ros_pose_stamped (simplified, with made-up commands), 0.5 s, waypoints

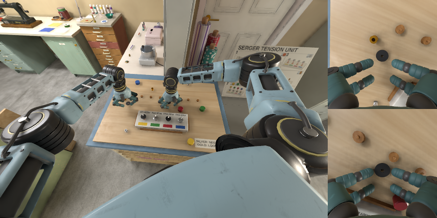R 458 -245 8, 0 0 -100, -3 -100 0, 31, tips 19 -23 109, 19 24 109, -19 23 109, -19 -23 109. L 563 -14 35, 0 0 -100, -21 -98 0, 31, tips 19 24 109, 19 -23 110, -19 -24 109, -19 23 109. Base. Head -27 56. Camera 118 -33 563, 50 -25 -83, -45 -89 0
right_pose: {position: {x: 0.4581, y: -0.2451, z: 0.0080}, orientation: {x: -1.000, y: 0.016, z: 0.001, w: 0.002}}
right_gripper: {position: 0.0306}
right_thumb: {thumb_x: 0.0186, thumb_y: -0.0231, thumb_z: 0.1093}
right_index: {index_x: 0.0186, index_y: 0.0237, index_z: 0.1091}
right_middle: {middle_x: -0.0186, middle_y: 0.0229, middle_z: 0.1088}
right_ring: {ring_x: -0.0186, ring_y: -0.0233, ring_z: 0.1090}
left_pose: {position: {x: 0.5630, y: -0.0142, z: 0.0348}, orientation: {x: -0.994, y: 0.106, z: 0.001, w: 0.001}}
left_gripper: {position: 0.0308}
left_thumb: {thumb_x: 0.0186, thumb_y: 0.0236, thumb_z: 0.1089}
left_index: {index_x: 0.0186, index_y: -0.0234, index_z: 0.1096}
left_middle: {middle_x: -0.0186, middle_y: -0.0237, middle_z: 0.1090}
left_ring: {ring_x: -0.0186, ring_y: 0.0228, ring_z: 0.1086}
base: {forward: 0.0000, left: 0.0000, turn_left: 0.000}
head: {pan: -0.464, tilt: 0.976}

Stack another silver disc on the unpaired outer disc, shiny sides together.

right_pose: {position: {x: 0.4584, y: -0.2455, z: 0.0066}, orientation: {x: -1.000, y: 0.016, z: 0.001, w: 0.002}}
right_gripper: {position: 0.0224}
right_thumb: {thumb_x: 0.0186, thumb_y: -0.0181, thumb_z: 0.1093}
right_index: {index_x: 0.0186, index_y: 0.0210, index_z: 0.1099}
right_middle: {middle_x: -0.0186, middle_y: 0.0149, middle_z: 0.1088}
right_ring: {ring_x: -0.0186, ring_y: -0.0152, ring_z: 0.1090}
left_gripper: {position: 0.0306}
left_thumb: {thumb_x: 0.0186, thumb_y: 0.0237, thumb_z: 0.1088}
left_index: {index_x: 0.0186, index_y: -0.0234, index_z: 0.1095}
left_middle: {middle_x: -0.0186, middle_y: -0.0238, middle_z: 0.1089}
left_ring: {ring_x: -0.0186, ring_y: 0.0224, ring_z: 0.1084}
